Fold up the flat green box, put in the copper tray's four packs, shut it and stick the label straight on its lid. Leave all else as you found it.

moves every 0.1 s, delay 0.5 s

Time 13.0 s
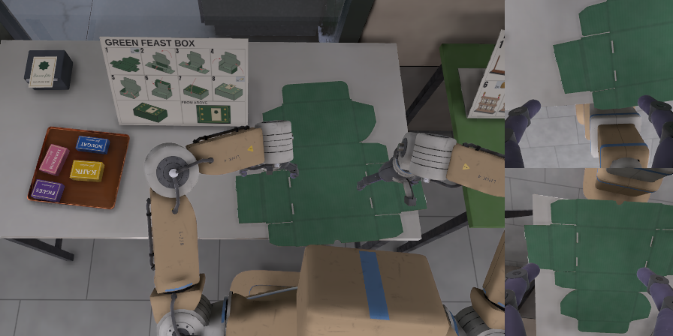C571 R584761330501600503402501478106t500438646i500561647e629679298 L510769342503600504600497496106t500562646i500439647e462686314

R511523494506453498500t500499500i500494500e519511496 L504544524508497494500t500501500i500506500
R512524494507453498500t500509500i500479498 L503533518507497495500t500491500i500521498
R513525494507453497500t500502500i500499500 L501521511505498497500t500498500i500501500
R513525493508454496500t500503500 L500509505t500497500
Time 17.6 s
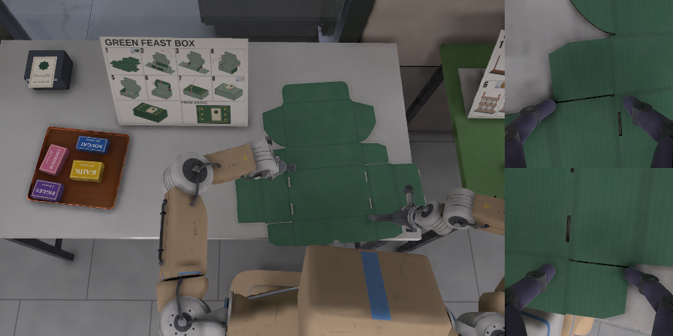C571 R599819323479595524598519510079t500454646i500549646e658722293 L516819361519595527598480500074t500547646i500456647e462721321

R476499487499504501500i500492500e474501516 L483500500499504500500
R485499492500502501500i500492500 L489500500500502500500
R494497496 L495498499i500496500
R501490496i500494500 L497491500
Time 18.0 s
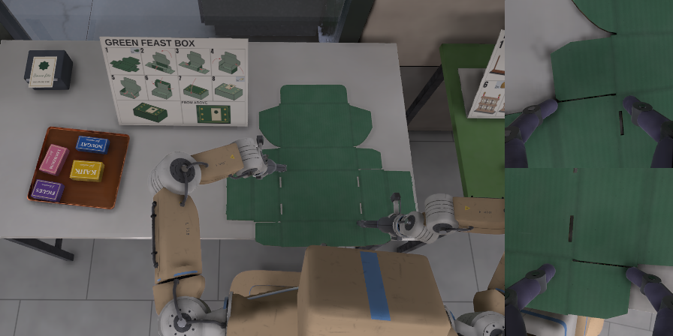C571 R589818318480594526598519504080t500454646i500550646e650724300 L509819362521594525598481493074t500547646i500456647e456720320

R504482495 L497482502
R504480494i500501500 L496479504i500501500
R503484495i500504500 L496482504i500502500
R501491497 L498490501i500503500
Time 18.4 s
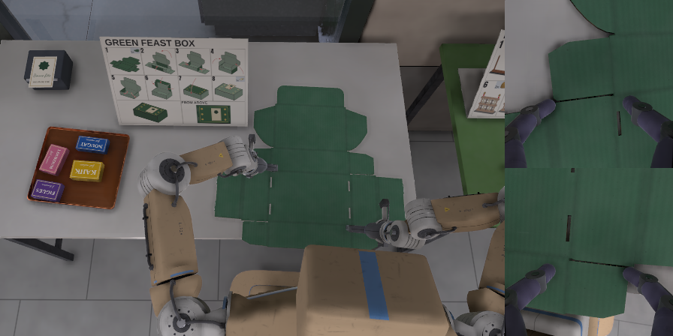C571 R582818315481594527598520500075t500454646i500545647e642724304 L504819362521595524598481489077t500547646i500453647e452719320

R500496498 L499496500i500502500
L500498499
hold
hold
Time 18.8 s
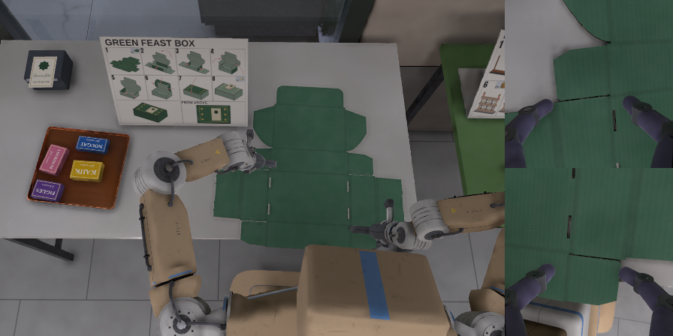C571 R584812313480594527598520500073t500454646i500543647e644718304 L503812364522595524597480489078t500546646i500452647e450715319

hold
R500499499
hold
hold
R495500496498505502500t500507494i500488486 L507499493500500502500
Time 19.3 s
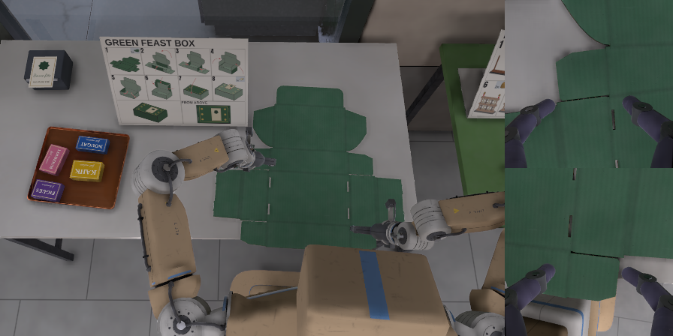C571 R584811313480594527598520500075t500454646i500545647e644718304 L503811364522595524597480489076t500546646i500454647e450714319

R489502493496511505500t500511488 L517500485499499504500
R479504488493520508500t500512485i500489487 L530500475499498508500
R471505484490527512500t500510490i500497494 L540501468499497511500
R466506481488532514500t500507495i500497497 L542503467499497512500
R466507480487533515500t500503500i500501500e482518506 L536507470499498510500
R467507481487532515500t500498505i500492497e485519503 L521514481499499506500
R468508483489530514500t500494504i500497500 L509520491
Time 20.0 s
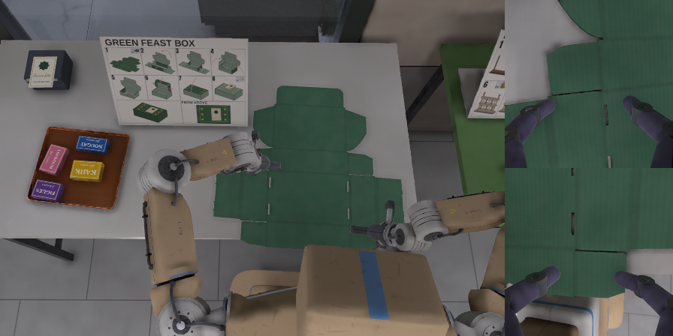C571 R579812310478595524595526483051t500465635i500533633e641720305 L509811358516596523599486491076t500546646i500454647e457714320

R476515488495523514500t500498499i500497499 L501518498
R486522493502516513500t500508492i500489496 L499513499
R496523497506510510500t500504496i500501501 L499510499
R502519501507505506500t500504497i500497499 L500510499
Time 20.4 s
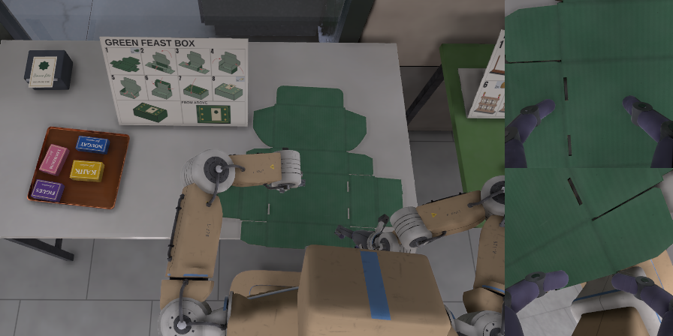C571 R565816302469593520569536438043t500470633i500530631e632727309 L523815347502597522600500494076t500546646i500454647e479716320

R504511507t500499501i500506502 L499510499
R503503512502501501500 Li500502501
R501499516 Lt500503501i500503501
R500497515500500500500t500499500i500502501
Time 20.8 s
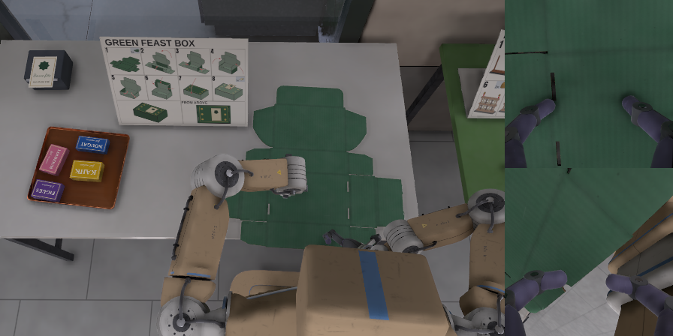C571 R558824299459587527544545422032t500473629i500522628e637744302 L524820347502597523600500494076t500545646i500453646e481720320

R499489511496503498500 L498510498500500501500t500504501i500504502
R500481507492507495500
R502477509490512493500e463463528
R504477513490516492500 Lt500504501
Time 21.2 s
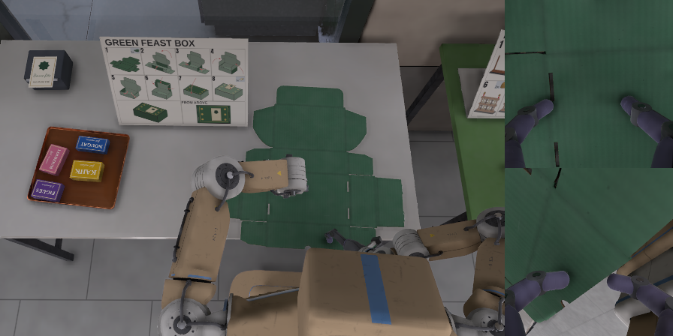C571 R559827304457585532540549423038t500472630i500527630e642748298 L524821347502597523600499494076t500545646i500452646e480721320

R505476518492521494500 Lt500504501i500504502
R506476522494524496500i500494497 Lt500504501
R507479525497526498500i500492497 L499510498
R507483528498526498500i500490496
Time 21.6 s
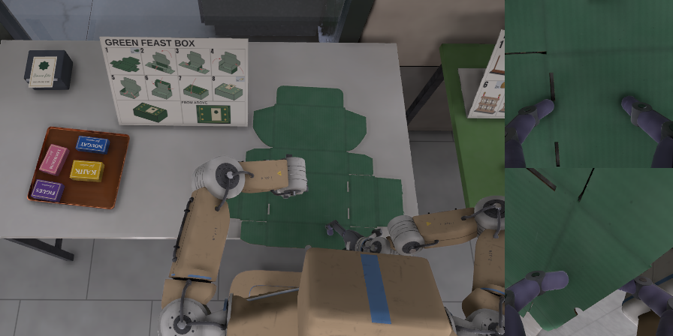C571 R559821307464589527535540415043t500471630i500531632e634739305 L524820347502597523600500494076t500545646i500453646e481721320

R505487532498519499500i500489496 Li500503501
R504493535497510499500i500489497
R503502536496504499500i500490498
R503509534494501500500
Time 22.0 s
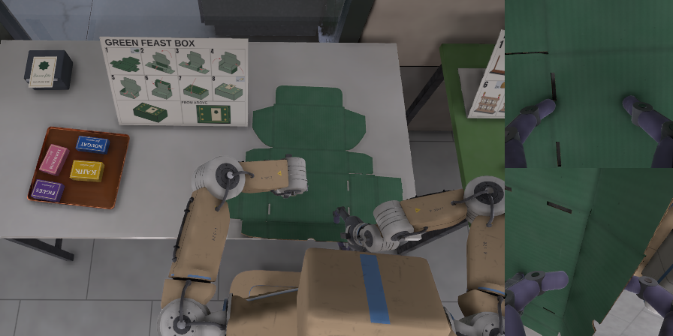C571 R562813315478593528507530405046t500471630i500534632e625727311 L524820347501597523600500495076t500547646i500454647e481721320

R502513528494499500500i500493499
R502513521496499500500i500493499
R501508512498499500500
R500502504i500494501
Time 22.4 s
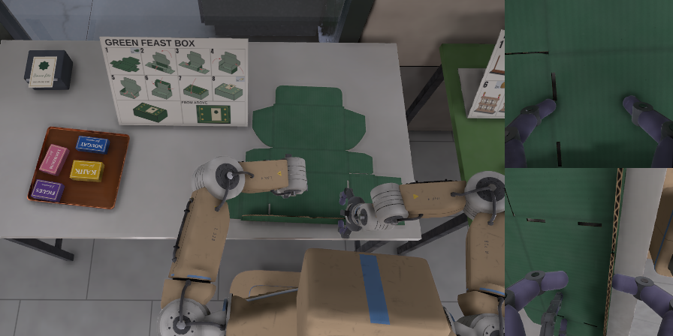C571 R564811329484595527490525404041t500471630i500528629e624724311 L524820347501597523600500495076t500547646i500455646e481721320

R499497493500500500500 Lt500502500i500501501
R499493481498500500500i500495502 Li500501502
R498492472497499500500i500497502e502494500 Lt500501500
R500495469497498500500i500500502
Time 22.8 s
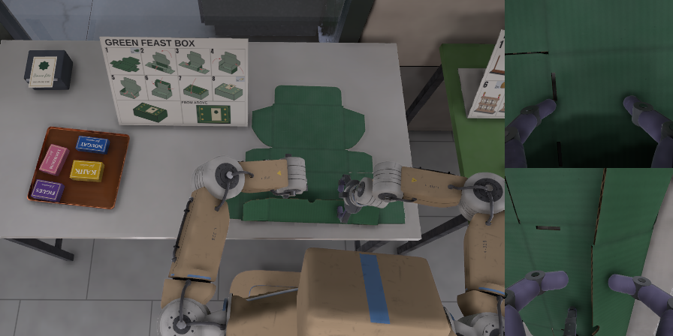C571 R565815337483597519491518402039t500471630i500527628e624726311 L524820347501597523600500496076t500548646i500455646e481721320

R508500474497494500500i500502502
R520504480498490499500i500502501 Lt500501501
R533507485500484499500i500503500
R540509489500480500500i500503500
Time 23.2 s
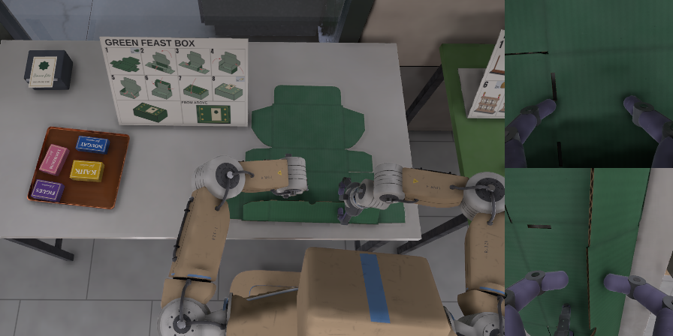C571 R564813330483597516491515402035t500471630i500523630e625725311 L524820347501597523600500496076t500547646i500454646e481721320

R538508495501479500500
R528505503502480500500i500502499 Lt500501501i500501502
R513504516503478498500 Li500501501
R498503528505474497500
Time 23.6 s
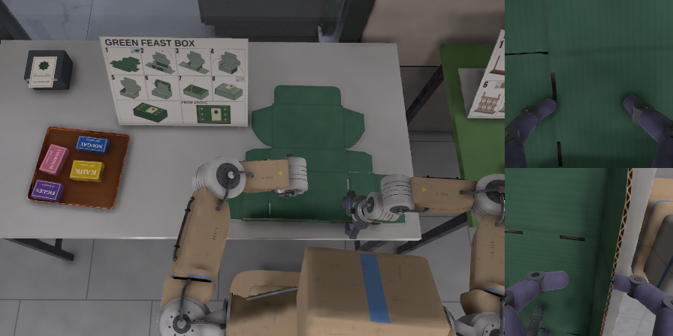C571 R572814321482598512505513401037t500471630i500525631e633725308 L524820347501597523600500496076t500547646i500454647e481721320

R487503530506471497500
R480503524506471498500i500499500e474496513
R475504517507470498500e471496513 Lt500501500
R470504512507470498500i500498500
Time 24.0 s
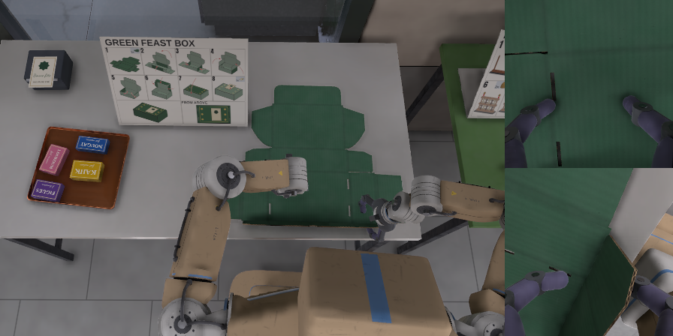C571 R584818323479597508535515408040t500471630i500528631e645726303 L524820347501597523600500496076t500546646i500454647e481721320

R467502505507470497500
R466500497507470497500
R466499489507471498500i500498500
R468498482506473498500
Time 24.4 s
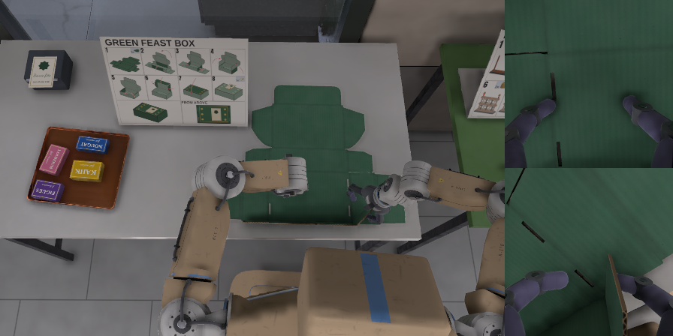C571 R577820333479598507571520433042t500471630i500529631e634724308 L524820347501597523600500496076t500547646i500454647e481721320

R473498478505478498500
R480497479503485499500i500498499
R489498486502492500500 Lt500500501
R497498495i500498499
